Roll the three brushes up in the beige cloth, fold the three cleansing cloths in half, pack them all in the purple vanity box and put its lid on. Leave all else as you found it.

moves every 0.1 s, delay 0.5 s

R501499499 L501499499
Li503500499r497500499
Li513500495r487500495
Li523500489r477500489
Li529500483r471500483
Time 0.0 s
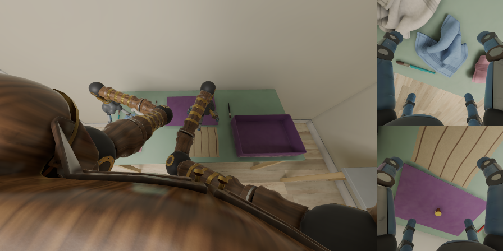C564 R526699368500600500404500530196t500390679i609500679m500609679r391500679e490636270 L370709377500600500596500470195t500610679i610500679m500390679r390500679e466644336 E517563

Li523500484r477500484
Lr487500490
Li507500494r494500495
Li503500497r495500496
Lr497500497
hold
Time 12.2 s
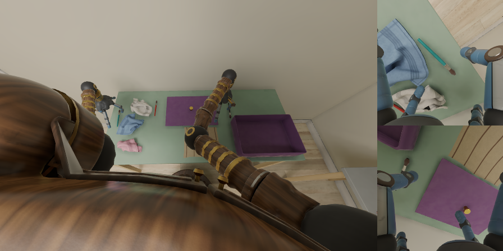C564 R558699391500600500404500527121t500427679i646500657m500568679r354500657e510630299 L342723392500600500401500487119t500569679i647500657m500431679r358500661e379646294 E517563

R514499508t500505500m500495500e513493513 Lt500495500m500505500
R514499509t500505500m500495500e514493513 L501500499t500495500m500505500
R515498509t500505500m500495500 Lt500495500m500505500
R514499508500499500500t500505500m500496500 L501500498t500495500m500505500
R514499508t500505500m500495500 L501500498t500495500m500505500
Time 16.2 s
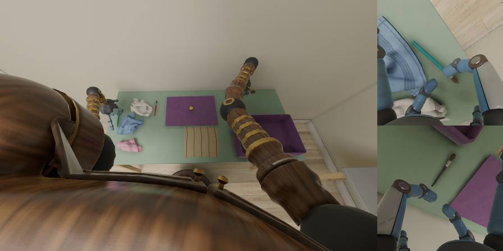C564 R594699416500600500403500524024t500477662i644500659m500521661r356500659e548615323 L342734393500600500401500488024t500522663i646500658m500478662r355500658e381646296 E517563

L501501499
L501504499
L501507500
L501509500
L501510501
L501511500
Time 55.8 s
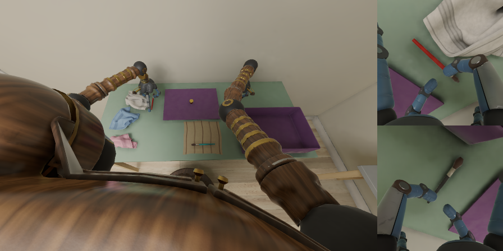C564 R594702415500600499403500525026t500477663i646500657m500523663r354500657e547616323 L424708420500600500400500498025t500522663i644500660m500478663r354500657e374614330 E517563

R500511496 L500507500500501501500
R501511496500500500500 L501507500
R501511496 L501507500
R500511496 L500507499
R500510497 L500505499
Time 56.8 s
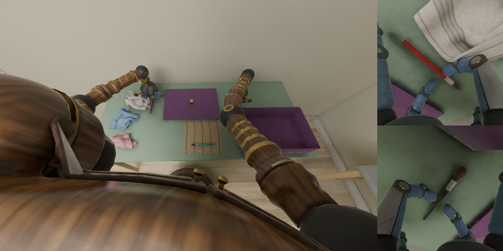C564 R595716411500600500404500527026t500477663i646500657m500523663r354500657e549622319 L423717421500600500400500500025t500522663i644500660m500478663r354500657e378618331 E517563

R500503498 L500503499
Rt500499500
R500502498 Lt500501501m500499501
Rm500501501 L501501499
Rt500499501 Lt500502501
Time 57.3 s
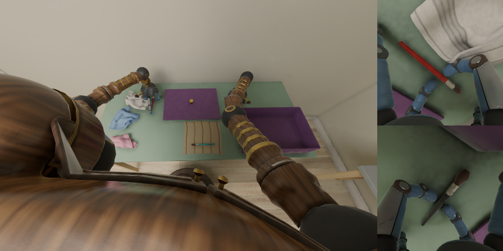C564 R595720411500600500404500527026t500477663i646500657m500523663r354500657e551623319 L423720421500600500400500500025t500522663i644500660m500478663r354500657e379619331 E517563

Lm500498502
Rt500501501m500499501 Lt500499501i502500498m500501501
Rt500504501m500496501 Lt500496501m500504501
L500501498500501500500
Rt500504501m500496501 Lt500496501i503500497m500504501
Rt500504501m500496501 Lt500496501m500504501
Rt500504501m500496501 Lt500496501m500504501
Rt500504501m500496501 Lt500496501m500504501
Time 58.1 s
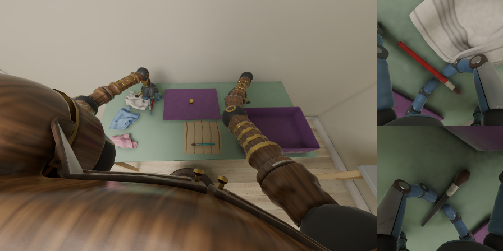C564 R595720411500600500404500527025t500477662i646500657m500522662r354500657e551623320 L423720422500600500400500500024t500522662i643500660m500478662r354500657e380620331 E517563

Rt500504501m500496501 Lt500498501m500501501
Rt500501499i498500502m500498498r501500501 L501502499t500498499i503500497m500503498r502500502
Rt500502497i494500506m500496496r506500505 Lt500497497i499500501m500506496r507500506
Ri493500506r508500506 Li496500503r507500506
Rt500503499i492500506m500495498r508500506 Li494500504r508500506
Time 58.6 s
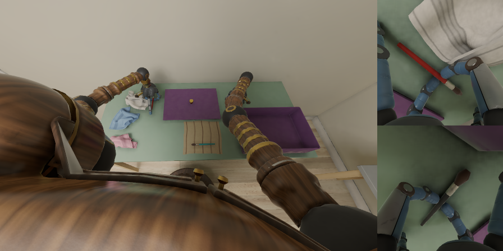C564 R595720411500600500404500527011t500485662i646500657m500516662r354500657e551623320 L423720422500600500400500501010t500515662i642500661m500485662r354500657e379619331 E517563

Ri492500506r508500506 Lt500497499i493500505m500505498r508500506
Ri492500506r508500506 Li492500506r508500506
hold
R500501498t500503498i492500506r508500505 L501501499i492500506r508500506
R500498498 L501498498
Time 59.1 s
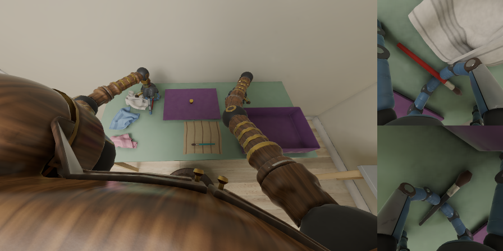C564 R595721411500600500404500527008t500486661i642500661m500514661r359500661e552623319 L423720422500600500400500501007t500513662i641500662m500486662r359500662e379619331 E517563

R500494498e499495504 L501494498e499496503
R500492497i492500505m501495497r507500505 L501492498i493500505r508500505e499495504
R500490498 L500490499r508500505e500495503
R500490498i495500503r506500504 L500489499i497500502r506500504
R500490498i494500503r507500504 L501489498r506500504
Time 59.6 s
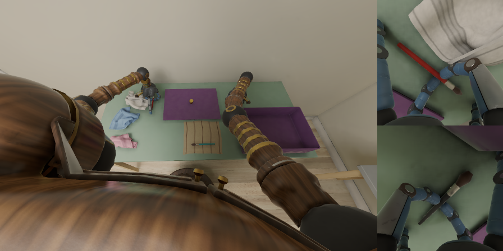C564 R595720411500600500404500527008t500486663i637500665m499514663r364500665e551623320 L423720422500600500400500501007t500513663i637500665m500486663r362500665e380619332 E517563

Rr507500504 L501493498
R501497498 Lr502500501
Ri497500501
hold
R500499499 L501498499
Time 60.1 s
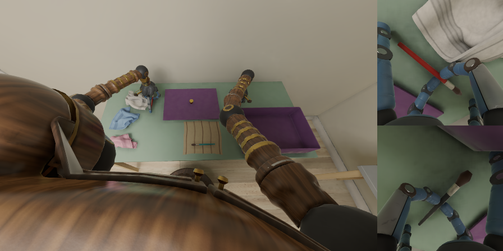C564 R595716411500600500404500527008t500486663i627500671m500514663r373500671e548622319 L423716421500600500400500501007t500513663i629500671m500486663r373500672e378617331 E517563

R498497498 L501497497i499500501r501500500
R497494498 L502496496
R494491497500501500500 L502494494i500500499r502500501
R491489497 L503492492500501500500i503500498r502500501
R489490497 L503491490
R489493496500501500500 L504491489
